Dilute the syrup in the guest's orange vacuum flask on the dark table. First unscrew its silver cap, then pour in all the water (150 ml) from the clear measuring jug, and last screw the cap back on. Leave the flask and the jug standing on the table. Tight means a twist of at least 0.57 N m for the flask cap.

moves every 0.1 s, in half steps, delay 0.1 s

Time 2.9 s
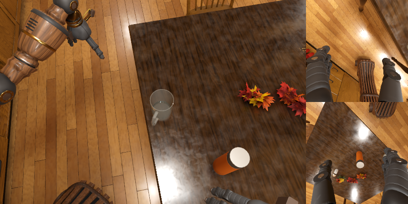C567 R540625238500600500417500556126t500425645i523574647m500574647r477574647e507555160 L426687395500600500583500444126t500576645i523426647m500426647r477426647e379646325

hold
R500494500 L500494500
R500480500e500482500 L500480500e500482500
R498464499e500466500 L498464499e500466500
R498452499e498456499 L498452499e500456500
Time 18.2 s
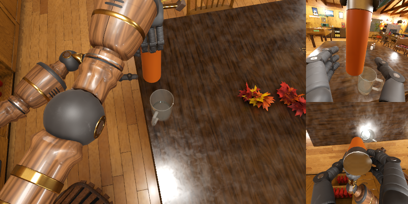C567 R494636361500600500518500402059t500463645i523532647m500539646r477530646e464591282 L479668361600503496496500400091t500555646i523447647m500447647r477447647e369653296

hold
hold
hold
hold
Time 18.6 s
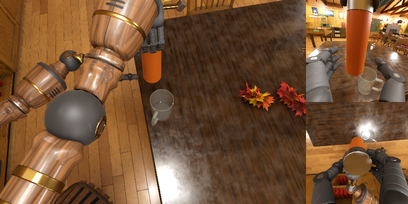C567 R494636361500600501518501402059t500463645i523532647m500539646r477530646e464591281 L479668361600503496496500400091t500555646i523447647m500447647r477447647e369653296

hold
hold
hold
L527498500t500495500i500504500m500504500r500504500
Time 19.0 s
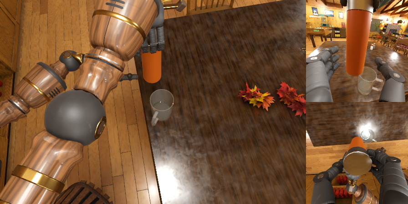C567 R494636361500600501518501402059t500463645i523532647m500539646r477530646e464591281 L479668361600503496496500400091t500555646i523447647m500447647r477447647e369653296

L557498499
L574496498i500504500m500504500r500504500
L576498498i500504500m500504500r500504500
L571498498i500504500m500504500r500504500
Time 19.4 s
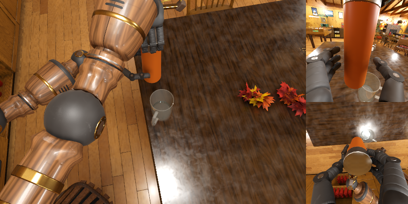C567 R494636361500600501518501402059t500463645i523532647m500539646r477530646e464592281 L493668362600502496496500400082t500551646i523451647m500451647r477451647e380645301

L559498499t500498500i500504500m500504500r500504500
L544498499t500497500i500505500m500505500r500505500
L533498499t500496500i500505500m500505500r500505500
L517498499i500505500m500505500r500505500
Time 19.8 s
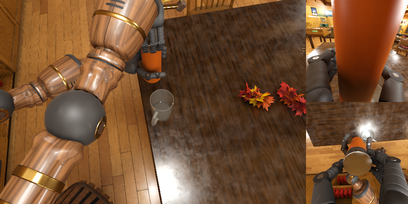C567 R494636361500600501518501402059t500463645i523532647m500539646r477530646e464592281 L504668362600502496496500400075t500549646i523457647m500457647r477457647e389634308

Lt500496500i500505500m500505500r500505500
Li500505500m500505500r500505500
Lt500496500i500505500m500505500r500505500
Lt500496500i500505500m500505500r500505500
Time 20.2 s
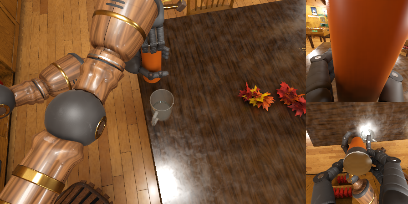C567 R494636361500600501518501402059t500463645i523532647m500539646r477530646e464591281 L505668362600503496496500400065t500545646i523462647m500462647r477462647e390633309

Li500505500m500505500r500505500
Lt500496500i500505500m500505500r500505500
Lt500496500i500505500m500505500r500505500
Lt500495500i500505500m500505500r500505500
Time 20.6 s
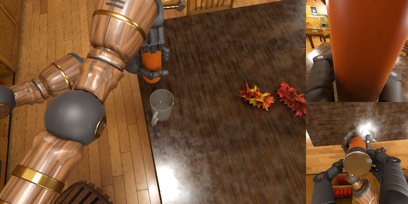C567 R494636361500600501518501402059t500463645i523532647m500539646r477530646e464591281 L505668362600503496496500400056t500541646i523468647m500468647r477468647e390633309

Lt500495500i500506500m500506500r500506500
Lt500495500i500506500m500506500r500506500
Lt500495500i500506500m500506500r500506500
Lt500494500i500506500m500506500r500506500
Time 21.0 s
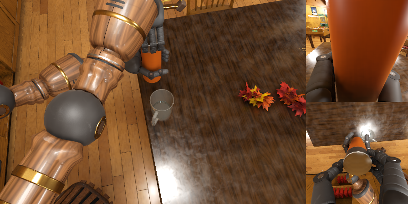C567 R494636361500600501518501402059t500463645i523532647m500539646r477530646e464591281 L505668362600503496496500400044t500536646i523475647m500475647r477475647e390633309

Lt500494500i500506500m500506500r500506500
Lt500494500i500506500m500506500r500506500
Lt500499500i500506500m500506500r500506500
R497496497497500500500 Li500506500m500506500r500506500
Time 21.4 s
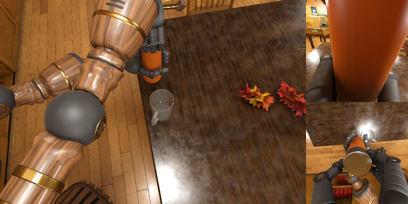C567 R494636361500600501518501402059t500463645i523532647m500539646r477530646e464592281 L505668362600503496496500400031t500531646i523482647m500482647r477481647e390633309

Li500506500m500506500r500500499
R498494499500500500500 Li500506500m500501500
Lt500493498i500503499m500503499r500504499
Lt500480494i500507497m500508497r500511498
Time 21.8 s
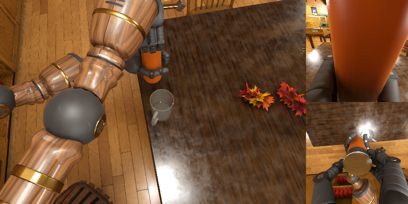C567 R494636361500600500518500402059t500463645i523532647m500539646r477530646e464590282 L505668362600503496496500400028t500531645i523487647m500485647r477483646e390633309

R500496497 Lt500470488i500512494m500514494r500516495
Lt500473488i500514493m500515493r500515494
Lt500481492
Li500508497m500508497
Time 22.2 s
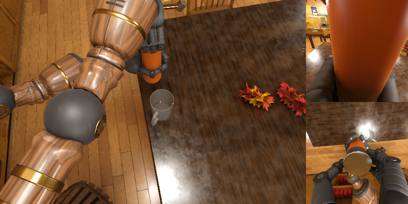C567 R494636361500600500517500402059t500463645i523532647m500539646r477530646e464591282 L505668362600503497497500400004t500516639i523496642m500495642r477494643e390634308

Lt500485495i500505499
Lm500506499
hold
hold
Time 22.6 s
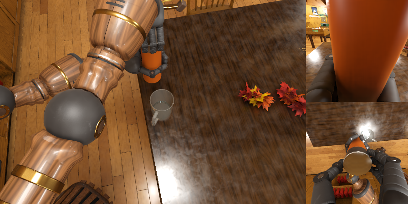C567 R494636361500600500517500401059t500463645i523532647m500539646r477530646e464591282 L505668362600503497497500400005t500517640i523495642m500494643r477494642e390634308

hold
hold
hold
hold
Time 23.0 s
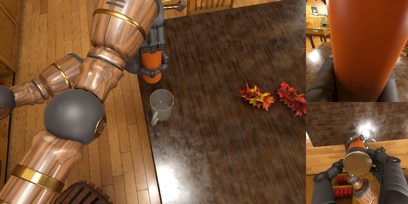C567 R494636361500600500517500401059t500463645i523532647m500539646r477530646e464591282 L505668362600503497497500400005t500517640i523495642m500494643r477494642e390634308

R498494499500488500500 Lt500485495i500506498m500508497
R498494499500476500500
R497494497500466500500
R498494496500460500500
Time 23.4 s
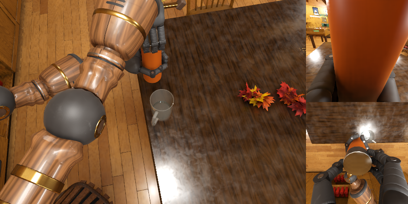C567 R494636361500600500530500405059t500463645i523532647m500539646r477529646e464591282 L505668362600503498498500400005t500517641i523495642m500494642r477494642e389634308

R497494497500450500500
R498496499500440500500i500480495r500483495
R498494499500426500500
R498494499500414500500
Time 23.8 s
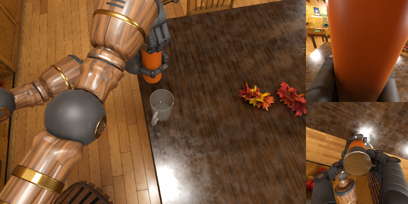C567 R494636361500600500567500425059t500463645i523532647m500539646r477530646e464591281 L505668362600503498498500400005t500517640i523495642m500495642r477494642e389634308

R497494497500406500500 L497496497
R498494496500400500500
R500492497500398500500
R500492497500398500500
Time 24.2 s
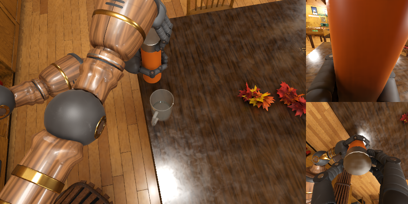C567 R494636361500600499599500490059t500463645i523532647m500539646r477530646e464591282 L505668362600503496496500400005t500517640i523495642m500495642r477494642e390634309

R500494497502400501500
R500494497502400501500
R500492497500398500500
R500492497500398500500 Lm500506498r500508497
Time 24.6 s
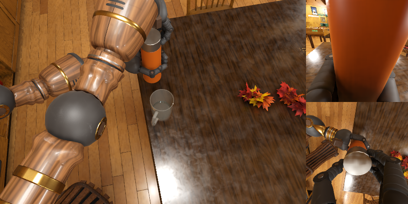C567 R494635361500600500579500562059t500463645i523532647m500539646r477530646e464592281 L505668362600503496496500400005t500517640i523495642m500495642r477494642e390634309

R498492499500400500500
R498492499500400500500
R498490499500400500500
R500490497500400500500
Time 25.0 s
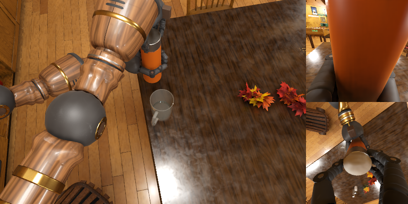C567 R494635361500600500514500599059t500463645i523532647m500539646r477530646e464592281 L505668362600503496496500400005t500517640i523495642m500495642r477494642e390634309

R500490497500400500500
R498490499498400499500
R500490500498400499500
R498490499500398500500
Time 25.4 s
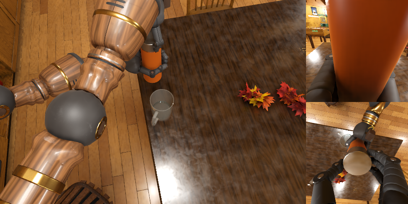C567 R495635361500600500441500581059t500463645i523532647m500539646r477530646e464591281 L505668362600503496496500400005t500517640i523495642m500495642r477494642e390634308

R498490499500398500500
R498490499498400499500
R498488499498400499500 Lt500485495r500509496
R497490500500400500500
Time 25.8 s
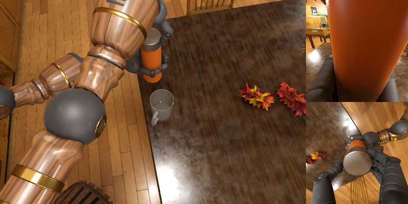C567 R494634361500600500401500517059t500463645i523532647m500539646r477530646e464590282 L505668362600503496496501400005t500517640i523495642m500495642r477495642e390634308

R497490500500400500500
R498490499500402500500
R497488497500420500500
R495498496500442500500
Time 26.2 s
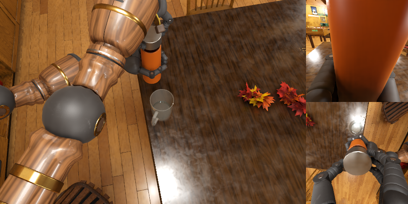C567 R494633361500600500414500450059t500463645i523532647m500539646r477530646e464589282 L505668362600503496496500400005t500517640i523495642m500495642r477495641e389634309

R497498497500468500500
R500496497
R500494497 Lm500507498r500507498
hold
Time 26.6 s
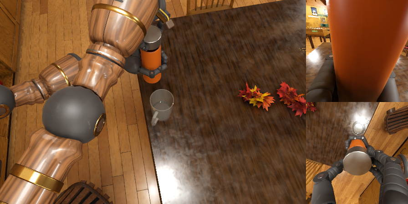C567 R494632361500600500422500438059t500463645i523532647m500539646r477530646e464589282 L505668362600502496496500400005t500517640i523495642m500495642r477495641e390633309

hold
hold
R504468498500508500500
R515442495500518500500
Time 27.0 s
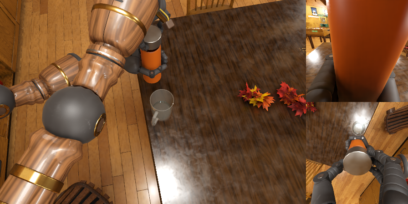C567 R495630361500600500420500440059t500463645i523532647m500539646r477530646e465587282 L505668362600502496496500400005t500517640i523495642m500495642r477495641e390634309

R543442479500540500500
R568468461500562500500
R582510449500566500500
R578554441500560500500
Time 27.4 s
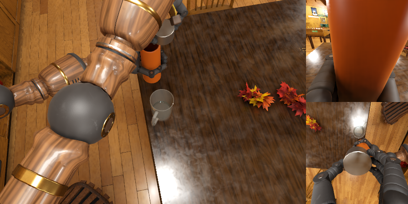C567 R508624354500600500403500476059t500463645i523532647m500539646r477530646e472586279 L505668362600502496496500400005t500517640i523495642m500495642r477495641e390633309

R567580439500552500500
R556590440500544500500
R543596439500538500500
R534598440498536499500
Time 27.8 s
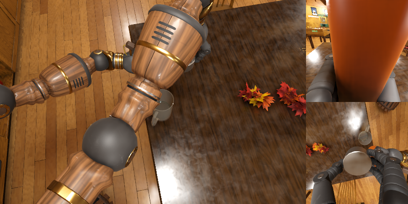C567 R521643341500600500401500511059t500463645i523532647m500539646r477530646e478607270 L505668362600502496496500400005t500517640i523495642m500495642r477495641e390633309

R529602440498534499500
R526604440500530500500
R520604441500528500500
R516604439500528500500
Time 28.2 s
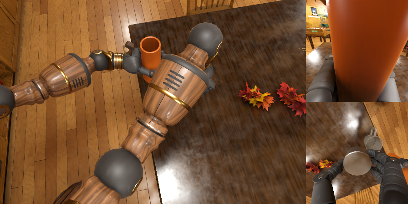C567 R527667328500600500406500535059t500463645i523532647m500539646r477530646e479624259 L505668362600502496496500400005t500517640i523495642m500495642r477495641e390634309

R509604438500528500500
R503604439500528500500
R497604439500528500500
R495606439500528500500
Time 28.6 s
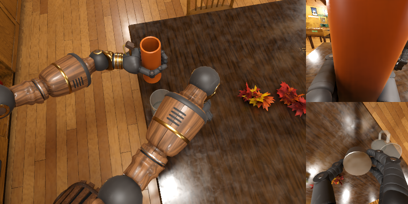C567 R529691315500600500416500554059t500463645i523532647m500539646r477530646e477638247 L505668362600502496496500400005t500517640i523495642m500495642r477495641e390633309

R490606441500528500500
R485608444500528500500
R481608449501530498500
R480606456501528498500
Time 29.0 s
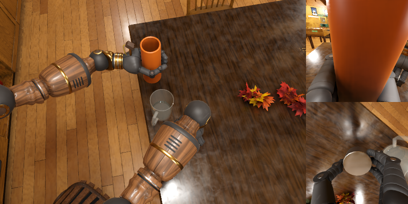C567 R526715303500600500430500572059t500463645i523532647m500539646r477530646e473647236 L505668362600502496496500400005t500517640i523495642m500495642r477495641e390633309

R481596470500522500500
R486580483500516500500
R492558493
R497538497
